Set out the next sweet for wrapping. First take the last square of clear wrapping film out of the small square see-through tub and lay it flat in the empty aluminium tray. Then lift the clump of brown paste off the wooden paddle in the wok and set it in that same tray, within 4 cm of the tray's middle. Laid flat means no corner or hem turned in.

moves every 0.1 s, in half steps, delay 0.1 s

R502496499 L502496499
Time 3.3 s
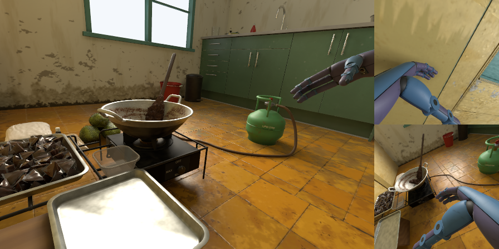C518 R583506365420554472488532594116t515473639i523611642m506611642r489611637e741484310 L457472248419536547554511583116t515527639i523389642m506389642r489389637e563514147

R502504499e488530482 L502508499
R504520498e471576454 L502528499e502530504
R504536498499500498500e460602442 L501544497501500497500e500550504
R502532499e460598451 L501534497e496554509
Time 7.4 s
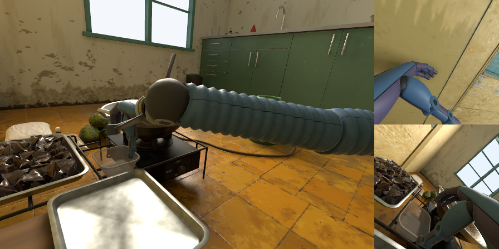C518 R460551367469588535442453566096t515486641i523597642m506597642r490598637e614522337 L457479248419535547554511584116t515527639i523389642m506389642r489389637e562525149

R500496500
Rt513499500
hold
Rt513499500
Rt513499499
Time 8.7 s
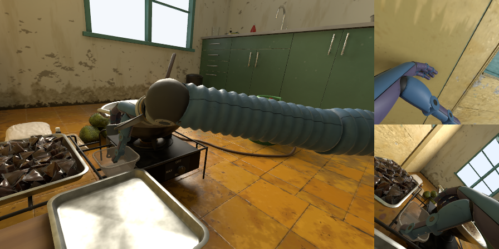C518 R460551367469588535442453567097t561485634i523597642m506597642r490598637e614522337 L457479248419535547554511584116t515527639i523389642m506389642r489389637e562525149

Rt512501495
Rt512501495
Rt512502494
R502494499t512502494
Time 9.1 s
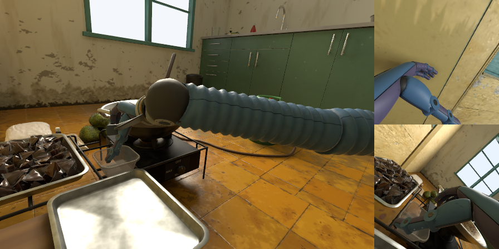C518 R460551367469588535442453567096t577486628i523597642m506597642r490598637e614522337 L457479248419535547554511584116t515527639i523389642m506389642r489389637e562525149

R502492499t511502494
R502490499t511502493
Rt511502493
Rt511502493
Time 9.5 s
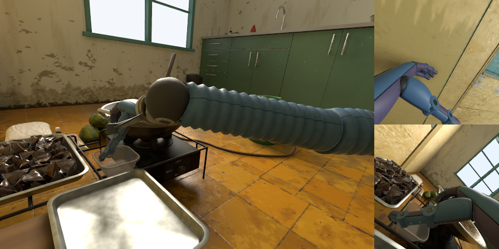C518 R460550367469588535442453567093t591489619i523597642m506597642r490598637e614522337 L457479248419535547554511584116t515527639i523389642m506389642r489389637e562525149

Rt510503493
Rt510504492
R499498498499500498500t509504492
R497508499494500494500t509503491
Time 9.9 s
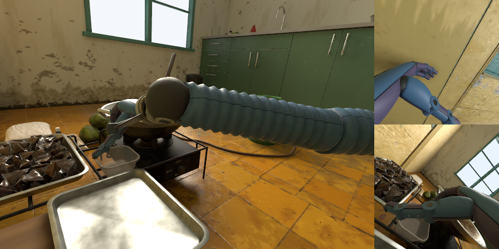C518 R460550367469588535442453567089t605493609i523597642m506597642r490598637e614522337 L457479248419535547554511584116t515527639i523389642m506389642r489389637e562525149

R495518503487500489500t509503491
R491528505483500484500t509503491
R488534504478500480500t509504491e462484505
R488538504475500479500t508504491
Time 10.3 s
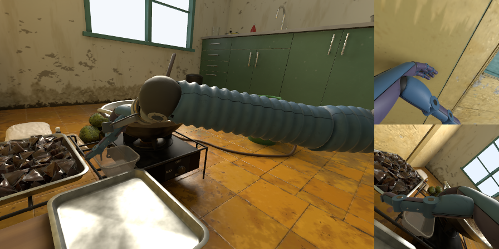C518 R459558367480595524438468571085t616497598i523597642m506597642r490598637e609520337 L457479248419535547554511584116t515527639i523389642m506389642r489389637e562525149

R490536507475500479500t507505490
R492540506475500479500t507505490
R492538506475498479500t507505490
R492528506480498484500t507505490
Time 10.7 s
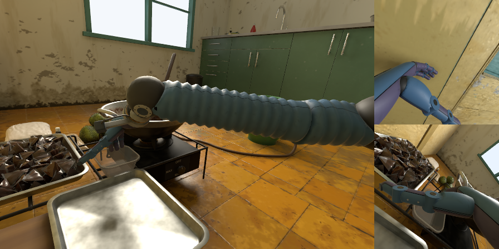C518 R457567367495600506434492575078t626503585i523597642m506597642r490598637e600517337 L457479248419536547554511584116t515527639i523389642m506389642r489389637e562525149

R496516505487500489500t506505489
R498506501t505505489
R500498500499500498500t505505489
Rt505505489
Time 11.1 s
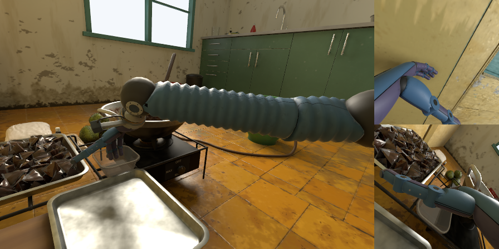C518 R457571367500600500434500575072t633510571i523597642m506597642r490598637e596515337 L457479248419535547554511584116t515527639i523389642m506389642r489389637e562525149

Rt504505489
Rt504505489
R502496499t503505490
R500500500
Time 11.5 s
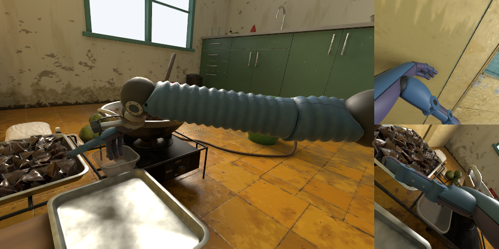C518 R457571367500600500434500575065t638516557i523597642m506597642r490598637e596515337 L457479248419535547554511584116t515527639i523389642m506389642r489389637e562525149

R500506500
R501510502
R503510501t500500499
R501510502
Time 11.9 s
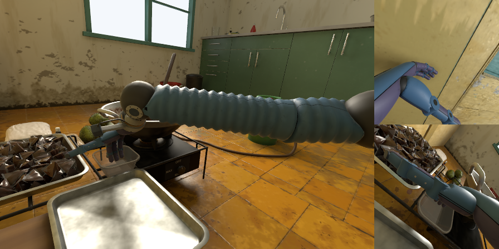C518 R457573368500600500434500575063t639518554i523597642m506597642r490598637e596516336 L457479248419536547554511584116t515527639i523389642m506389642r489389637e562525149

R500508500
R500506500
hold
hold
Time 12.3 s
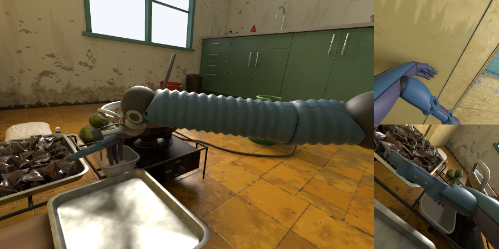C518 R457575368500600501434500575064t639518553i523597642m506597642r490598637e596516335 L457479248419535547554511584116t515527639i523389642m506389642r489389637e562525149

R502498499
R502498499498500501500
hold
hold
Ri500488500m500489500r500488500
